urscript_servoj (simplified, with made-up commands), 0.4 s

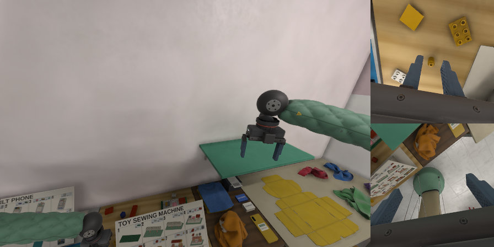R joints 94 52 -74 124 -77 105 -107, 610 -198 581, 0 0 -100, 0 -100 0, 110. L joints 68 84 -114 125 57 -55 72, 426 485 65, 1 0 -100, 34 -94 0, 31. Torso joints 854. Base. Camera 152 18 873, 92 16 -35, 17 -99 0
right: servoj([1.6402, 0.9153, -1.2866, 2.1565, -1.3471, 1.8262, -1.8659])
right: rq_move(0)
left: servoj([1.1854, 1.4699, -1.9901, 2.1826, 0.9865, -0.9658, 1.2604])
left: rq_move(182)
set_torso([0.854])
set_base([0.000, 0.000, 0.0000])

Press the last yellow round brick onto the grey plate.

right: servoj([1.6402, 0.9144, -1.2869, 2.1562, -1.3475, 1.8264, -1.8655])
left: servoj([1.1455, 1.4568, -2.0033, 2.1907, 0.9313, -0.9420, 1.2927])
set_base([0.000, 0.000, 0.0001])
